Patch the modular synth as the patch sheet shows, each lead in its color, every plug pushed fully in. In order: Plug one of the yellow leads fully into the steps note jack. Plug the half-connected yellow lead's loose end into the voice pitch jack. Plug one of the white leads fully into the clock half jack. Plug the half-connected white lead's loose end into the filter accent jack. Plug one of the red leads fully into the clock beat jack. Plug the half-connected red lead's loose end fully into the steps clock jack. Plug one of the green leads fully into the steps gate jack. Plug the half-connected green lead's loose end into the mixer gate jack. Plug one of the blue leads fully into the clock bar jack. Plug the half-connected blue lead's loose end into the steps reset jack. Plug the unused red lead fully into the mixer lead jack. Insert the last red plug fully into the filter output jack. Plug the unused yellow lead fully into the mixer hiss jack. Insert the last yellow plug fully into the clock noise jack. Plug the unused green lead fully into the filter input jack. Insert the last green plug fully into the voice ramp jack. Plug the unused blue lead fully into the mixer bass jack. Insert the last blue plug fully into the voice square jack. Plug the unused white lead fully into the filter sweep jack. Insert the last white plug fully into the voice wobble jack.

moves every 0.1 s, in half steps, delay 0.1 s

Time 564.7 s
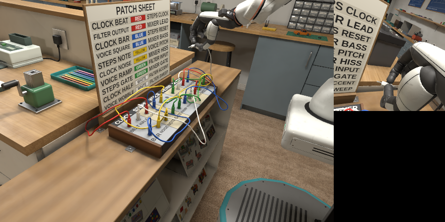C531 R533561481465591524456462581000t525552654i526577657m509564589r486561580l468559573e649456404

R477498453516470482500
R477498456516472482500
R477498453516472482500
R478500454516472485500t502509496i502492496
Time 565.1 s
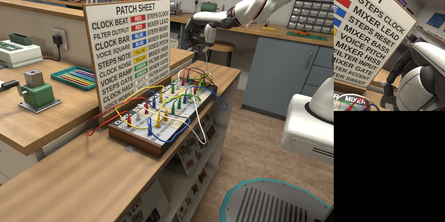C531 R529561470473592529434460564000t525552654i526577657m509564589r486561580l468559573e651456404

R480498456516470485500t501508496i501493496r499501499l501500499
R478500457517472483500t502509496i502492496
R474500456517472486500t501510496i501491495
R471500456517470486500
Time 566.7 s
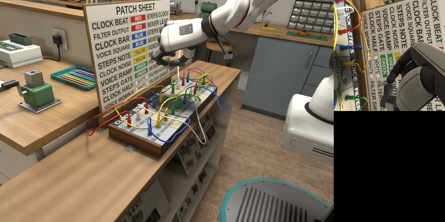C531 R505570440481578559402490483000t525552655i526577657m509564589r485561579l469560572e630457407

R500550500497498491500t502509496i502492496
R500550500497500491500t502510495i502491495
R499546501500500492500t502509496i502493496
R500540500500500492500t501506497i500495497
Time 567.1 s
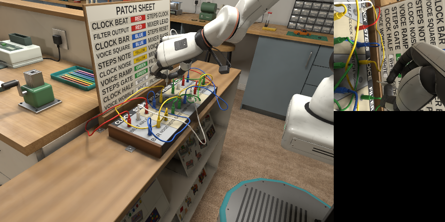C531 R505581440487580559402497482000t525552655i526577657m509564589r485561579l469560572e623458408

R503522500t501505498i500496498
R503506500
Rl500500501
Rt501505497m500500501r500500501
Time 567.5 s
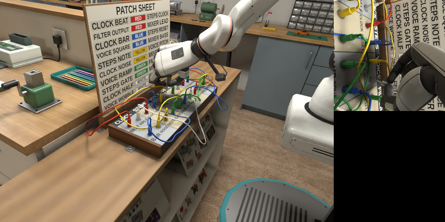C531 R505587440490580559402501482000t525552655i526577657m509564589r485561579l469560572e618459408

hold
Rl501499501
hold
hold
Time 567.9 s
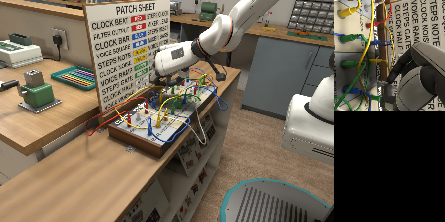C531 R505587440490580559402500482000t525552655i526577657m509564590r485561580l468559573e618459408

hold
hold
hold
R501504501504500501500
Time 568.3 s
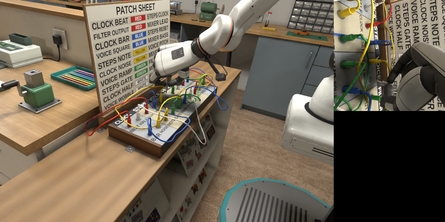C531 R505587440490580559402500482000t525552655i526577657m509564590r485561580l469559573e618459408

R501510501508500503500
R501514501510500502500t499505498i501495498
R501512501507500502500
R503512500504500501500
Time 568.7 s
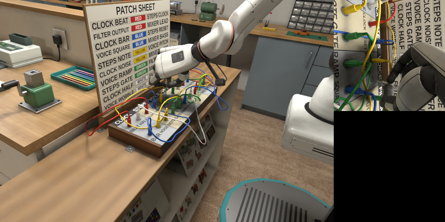C531 R505589440489577563402500482000t525552655i526577657m509564590r485561580l469559573e615460408

R503510500
hold
R503502500
hold
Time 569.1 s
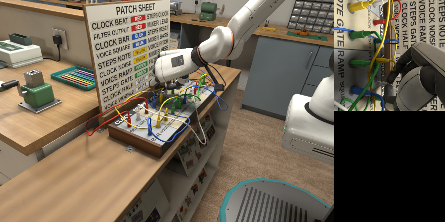C531 R505591440489576564402500482000t524552655i526577657m509564590r485561580l469559573e613461408

hold
Rt501506497i501494497
Rt501507497i501493496r500500499l501501499
Rt501508497i501492496m500500499
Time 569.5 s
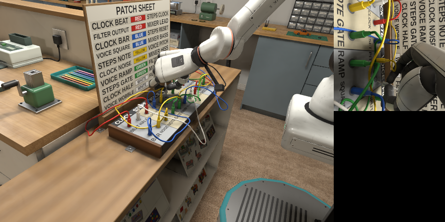C531 R505591440488576564402500482000t524552655i526577657m509564590r485561580l469559573e613461408

Rt502509496i502491495
Rt502510495i502490495
hold
R503498494
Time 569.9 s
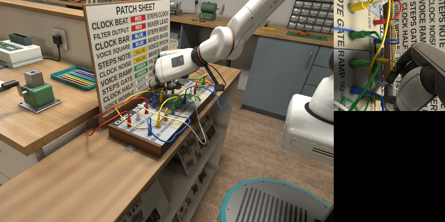C531 R505591440488576564402500482000t524552655i526577657m509564589r486561580l469560572e613461408

R504498493
R504498493
R503500494t501507496i501493496r500501499
R501502496t501505497i501495497
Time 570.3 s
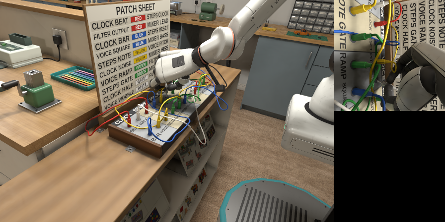C531 R506591439488576564402500482000t524552655i526577657m509564589r486561580l469560572e614461407

R503502497m500500501r499500500
R503502497r500500501
R503502494t501506498l501499501
R503500492497500500500
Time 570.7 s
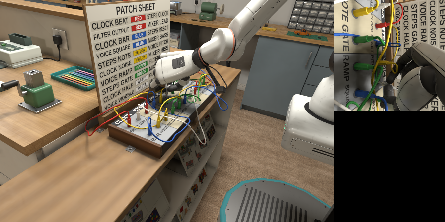C531 R506591438488576564402500482000t524552655i526577657m509564590r486561580l469560572e613461407

R504498490496500499500t501507498i501493497
R504498490494500500500t501506497i501495497r500500499
R504500487494500500500i501494497
R504502487496500499500t502507497
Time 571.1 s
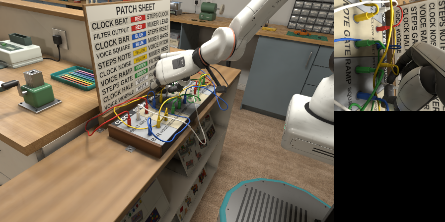C531 R506592435489578561402500483000t523552655i526577658m509564590r486561580l469559573e614461407

R503502492496500499500t502508497i502492496l500501500
Rt502509496i502491495m500500499
Rt501508497i501492496l500501499
Rt502508496i501491495
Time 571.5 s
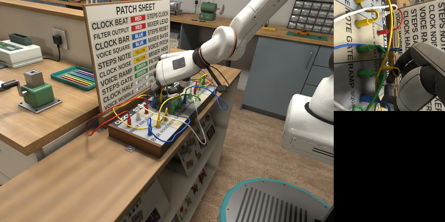C531 R506592434490580560402500483000t524553655i527577658m509564590r486561580l469559573e614460406

hold
Rt502506497i502493496
R504500502t502509496i502491495
R507502504t502510495i502490494
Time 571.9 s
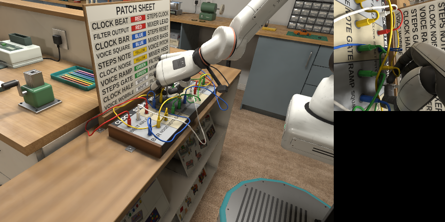C531 R506592434490580560402500483000t523553655i526578658m509564589r486561579l469560572e614460406

R507504504t502512494i502488493
R506508503t502514494i502486492
R504512502t502515492i503484490
R504512502t503517491i504482489
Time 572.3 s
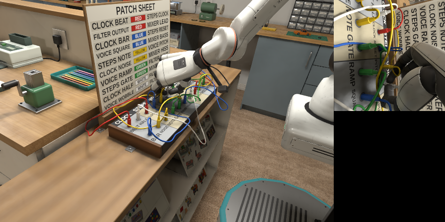C531 R507593434489580560402500482000t524553655i526578658m509564589r486561579l469560572e614460407

R504514502t503519490i504481488
R506514503
R507518502
R506520503i504480488
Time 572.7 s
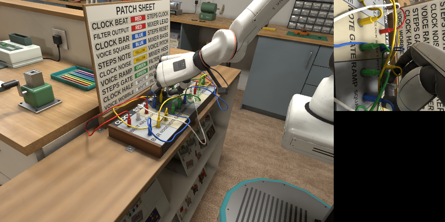C531 R507594434489579560402500482000t523553655i526578658m509564589r486561579l469560572e613461407

hold
R507514502
hold
hold
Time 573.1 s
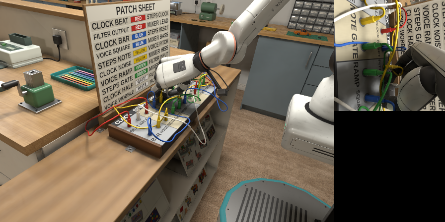C531 R507595434489579560402500482000t521554654i526578658m509564589r486561579l469560572e612461407

R506508503t505517491i504481488m500500501l500499501
R506504503t504510495i502489492m500498504r499499502l501499502
R506502503t503499499i500502497m500498511r500498505l501498506
Rt503492501i499509498m500499509r500497512l501497511
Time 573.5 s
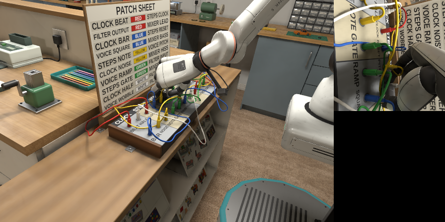C531 R507595434489580559402500483000t522554654i526578658m509562591r486560581l469559573e612461407

Rt502491502i499510499m500500508r500497511l501497509
Rt501491501i499509500m499500506
Rt501494500i500503500m499501507r500500503l501500502
Rt501496500i500499500m499501508r500500503
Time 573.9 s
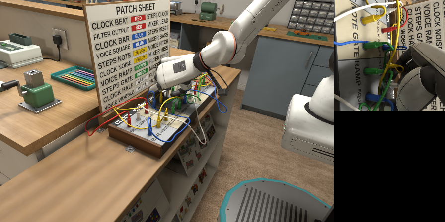C531 R507595435490580559402500483009t524545655i525589656m509561602r486557592l469555583e612461407

Rm500502508
Rl500500501
R501500501t500501500
Rt500502500r500500499
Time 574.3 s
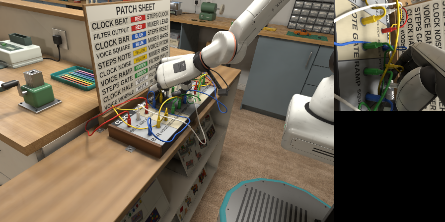C531 R507595434490580560402500482012t525543655i525588656m509563609r486557595l469556585e612461407

hold
R501494504t500502500m499500500
R500484506t500502500
R498474507m500500499
R497472508m500500498
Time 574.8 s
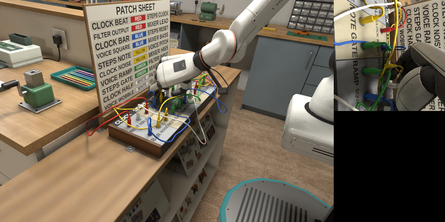C531 R507593435490580560402500482009t525545655i525588656m508563610r486557594l469556585e615460407

R498478507m500499497
Rm500499497
hold
hold
